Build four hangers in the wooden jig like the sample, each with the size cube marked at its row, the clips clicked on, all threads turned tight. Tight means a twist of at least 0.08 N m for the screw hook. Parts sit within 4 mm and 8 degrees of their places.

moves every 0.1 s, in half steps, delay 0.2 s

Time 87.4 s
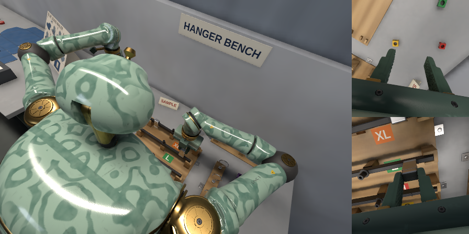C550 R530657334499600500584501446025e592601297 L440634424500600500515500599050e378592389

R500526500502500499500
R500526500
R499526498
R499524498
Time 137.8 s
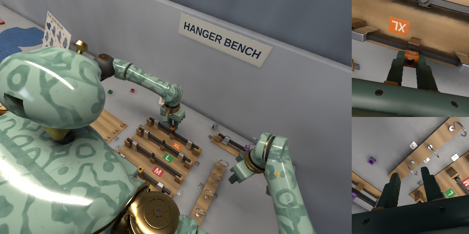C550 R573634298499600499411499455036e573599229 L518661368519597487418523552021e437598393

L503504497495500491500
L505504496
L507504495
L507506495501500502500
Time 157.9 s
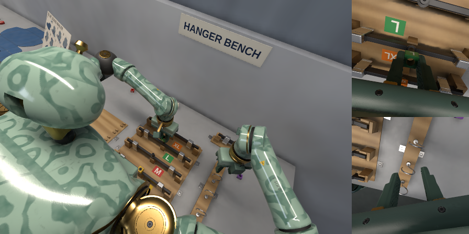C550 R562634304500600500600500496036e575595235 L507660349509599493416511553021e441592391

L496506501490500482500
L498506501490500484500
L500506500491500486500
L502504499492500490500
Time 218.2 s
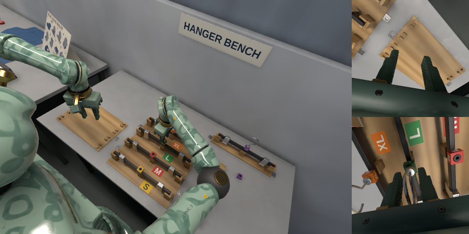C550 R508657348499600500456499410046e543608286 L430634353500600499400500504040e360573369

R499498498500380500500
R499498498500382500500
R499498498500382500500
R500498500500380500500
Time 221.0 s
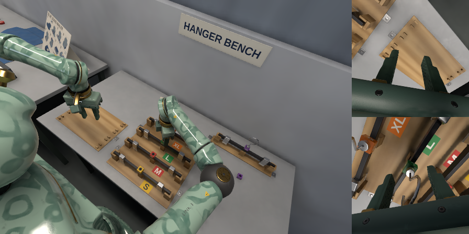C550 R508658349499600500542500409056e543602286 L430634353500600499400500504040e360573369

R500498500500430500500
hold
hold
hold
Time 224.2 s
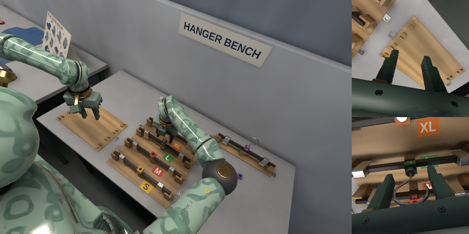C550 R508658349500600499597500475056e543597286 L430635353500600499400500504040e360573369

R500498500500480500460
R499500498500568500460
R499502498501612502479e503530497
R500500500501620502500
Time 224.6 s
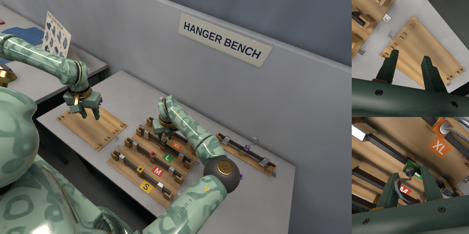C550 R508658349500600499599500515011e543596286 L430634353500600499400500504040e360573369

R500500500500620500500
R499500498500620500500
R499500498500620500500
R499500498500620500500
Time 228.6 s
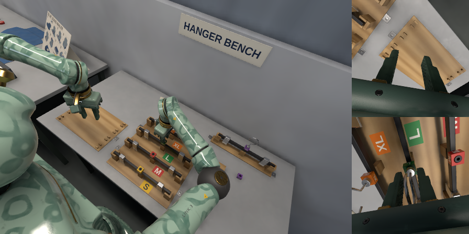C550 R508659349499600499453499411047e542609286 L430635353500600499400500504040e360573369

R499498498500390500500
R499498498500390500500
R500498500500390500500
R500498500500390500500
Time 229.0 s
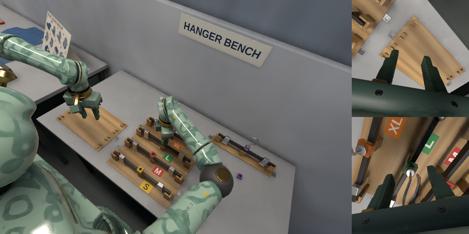C550 R508658348500600499533499406056e543603286 L430634353500600499400500504040e360573369

R500498500500390500500
R499498498500392500500
R499498498500392500500
R499500498500390500500
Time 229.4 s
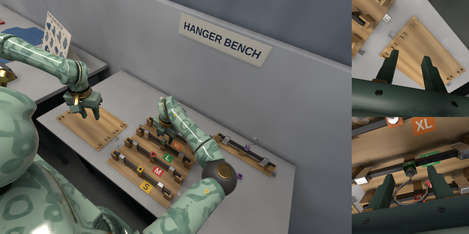C550 R508658349500600499592500460056e543598286 L430635353500600499400500504040e360573369

R500500500500390500500e500490500
R500498500500398500460
R500498500500436500460
R500498500500478500460
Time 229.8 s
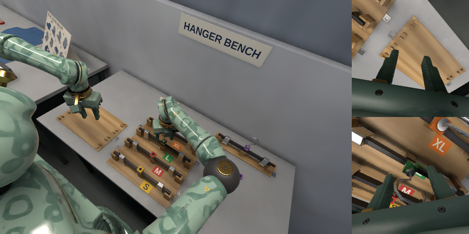C550 R508659349500600500592500539056e543595286 L430635353500600499400500504040e360573369

R499498498500498500477
hold
hold
R500498500500508500500
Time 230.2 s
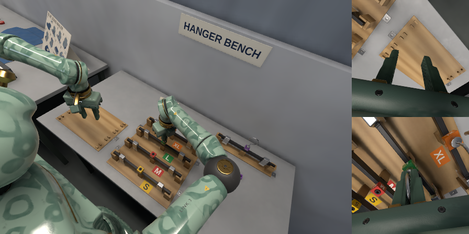C550 R508658348500600500583500556003e543594286 L430634353500600499400500504040e359573369

R500500500500546500500
R500500500500588500500
R500500500500606500500
R499500498500610500500
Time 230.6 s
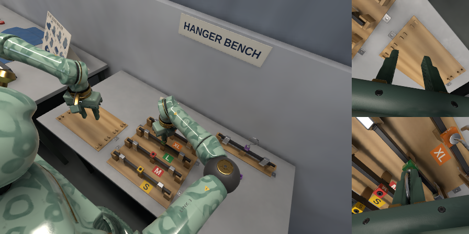C550 R508658349500600499594501535003e543596286 L430634353500600499400500504040e360573369

R499500498500610500500
R499500498500610500500
R499500498500612500500
R499500498500612500500
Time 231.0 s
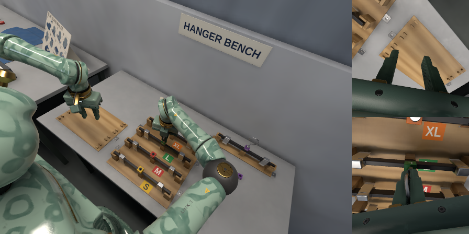C550 R508658349499600499589500455003e543600286 L430634353500600499400500504040e360573369

R498500501500610500500
R498500501500610500500e496530501
R499500498500610500500
R499500498500608500500
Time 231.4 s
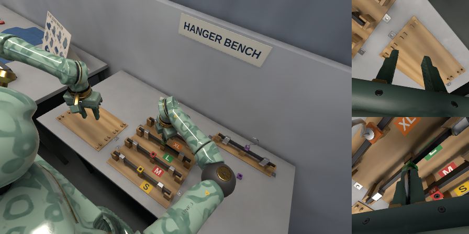C550 R508659349499600499526500404003e543605286 L430634353500600499400500504040e359573369

R499500498500594500500
R500500500500574500500
R500500500500542500500
hold
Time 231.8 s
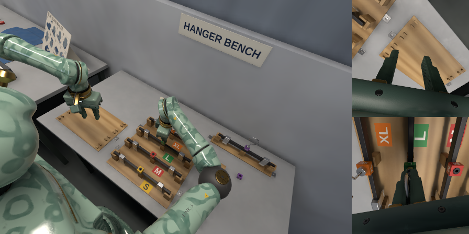C550 R508659348499600500455499411003e543610286 L430634353500600499400500504040e360573369

hold
R500500500500502500527
hold
hold
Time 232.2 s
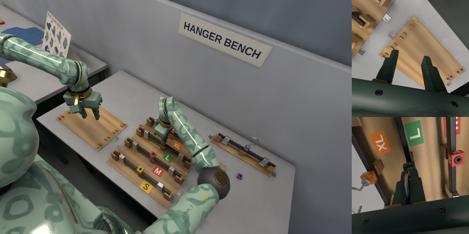C550 R508659348499600499444499417006e543610286 L430634353500600499400500504040e360573369

hold
R497494499
R499470498
R499442498
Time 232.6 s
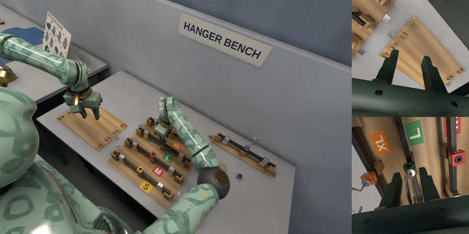C550 R508658349499600499444499417030e542610286 L430634353500600499400500504040e360573369

R501420497500496500500
R506406498500492500500
R515396495500482500500
R526392491499468498500
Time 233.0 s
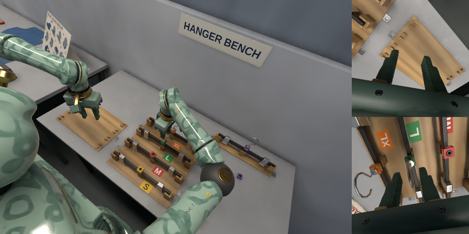C550 R509643348499600500446499416030e543599286 L430634353500600499400500504040e360573369

R540402486499450498500
R551420483500434500503
R556448479498426501500
R557470476500424500500
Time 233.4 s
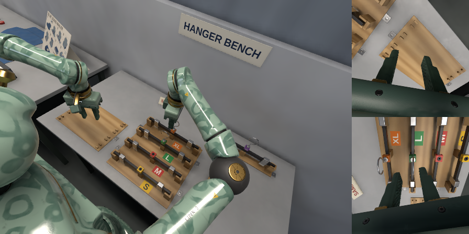C550 R517622346499600500479500402033e545583282 L430635353500600499400500504040e360573369

R554486473500424500500
R550498468499424498500
R549508464499424498500
R548516462500424500500
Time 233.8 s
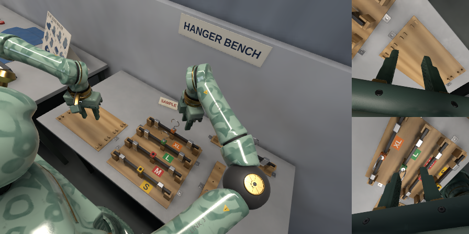C550 R529618340499600500535500406033e549578273 L430635353500600499400500504040e359573369

R545522459500424500500
R542526456500424500500
R541530452500426500500
R540534450500426500500
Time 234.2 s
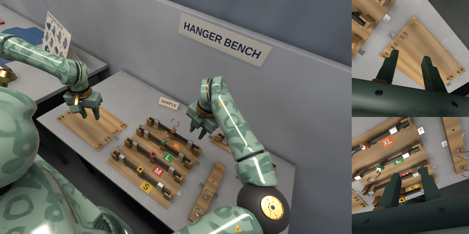C550 R539623332499600500580500440033e555579262 L430634353500600499400500504040e359573369

R537538447500424500500
R536542443499424498500
R532546440499424498500
R531548437498424501500
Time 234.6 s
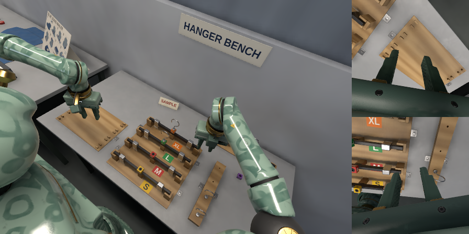C550 R547631320500600500600500493033e560582249 L430634353500600499400500504040e359573369

R528552433498424501500
R527556431500424500500
R526562428500426500500
R522564427500428500500
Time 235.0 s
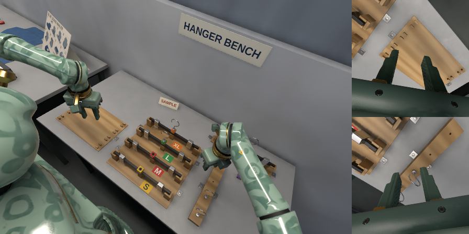C550 R553643306499600500588500548033e562587235 L430634353500600499400500504040e359573369

R517560437500440500500
R511558452498454501500
R506564475498476501500
R501570491
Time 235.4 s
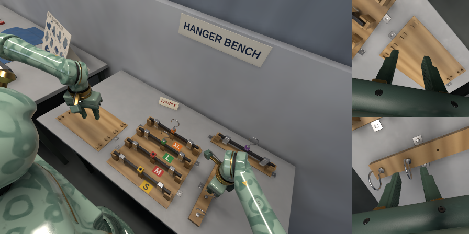C550 R557657293499600500558500582033e562593221 L430634353500600499400500504040e359573369

R500564500
R500554500
R500542500
R500532500
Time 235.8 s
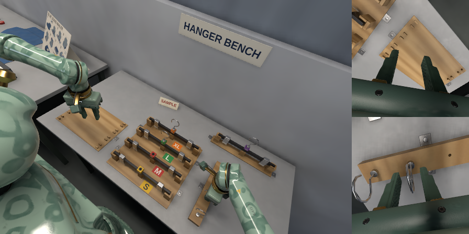C550 R557671292499600499555501583033e562598222 L430634353500600499400500504040e359573369

R500516500
R500504500
hold
hold
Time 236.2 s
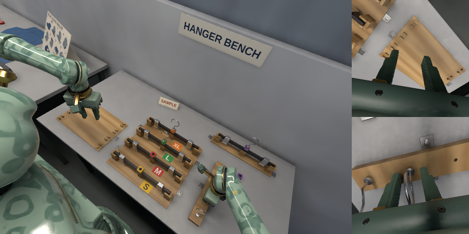C550 R558675292499600500556501583033e563599223 L430634353500600499400500504040e360573369

R499498498500500500467
hold
hold
hold
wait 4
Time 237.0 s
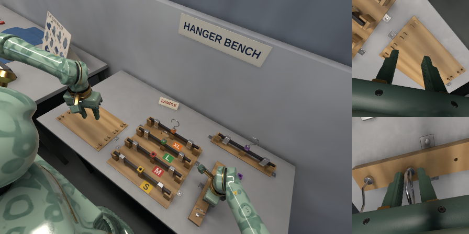C550 R558675292499600500556501583003e563599223 L430634353500600499400500504040e360573369

R498486501
R498460501
R486442507
R463440521
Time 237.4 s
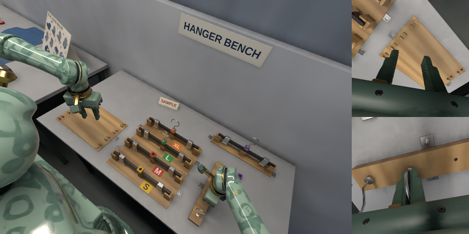C550 R557673292499600499556501583003e563598222 L430635353500600499400500504040e360573369

R439446538
R420454551500498500500
R410460558
R406466559e495476590
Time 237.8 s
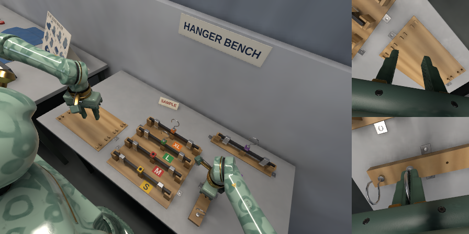C550 R548661298499600500556501583003e563594230 L430634353500600499400500504040e360573369

R404470560
R402474561
R402478561
R402482559
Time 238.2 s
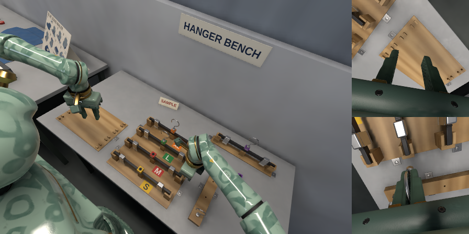C550 R528654311500600499555501584003e561590251 L430635353500600499400500504040e360573369

R404486558
R409490556500498500500
R424500549
R443510536
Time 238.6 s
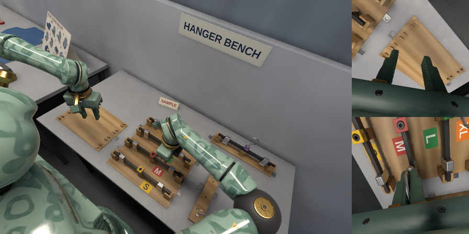C550 R507650324500600499555501584003e552588272 L430634353500600499400500504040e360573369

R465514522503500501500
R486510509
hold
hold
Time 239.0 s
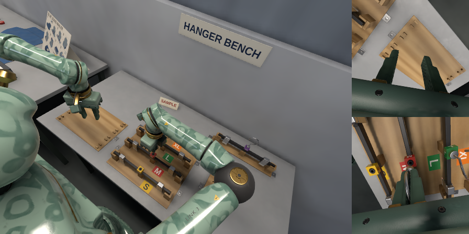C550 R496652331500600499554501584003e547590281 L430635353500600499400500504040e360573369

hold
hold
R502502499
R502506499
R501510497500502500500
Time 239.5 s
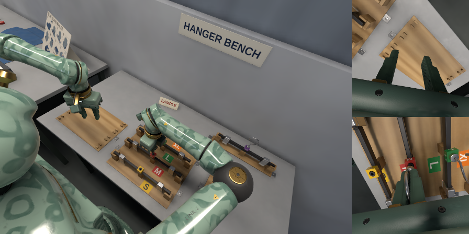C550 R496652331500600499554501584003e547590281 L430634353500600499400500504040e359573369

R501510497
R502510499
R500510500
R499510498
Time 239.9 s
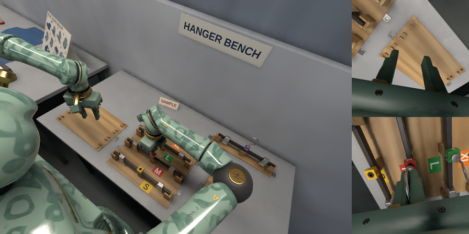C550 R497654331500600499555501584003e547591281 L430634353500600499400500504040e359573369

R499506498
hold
R500500500
hold
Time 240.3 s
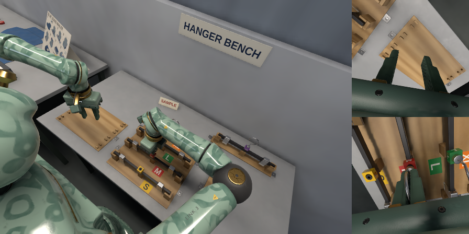C550 R497656331499600499555501584003e548592280 L430634353500600499400500504040e359573369

hold
R500500500500548500500
R500500500500596500500
R500500500500614500500
R500500500502616499500
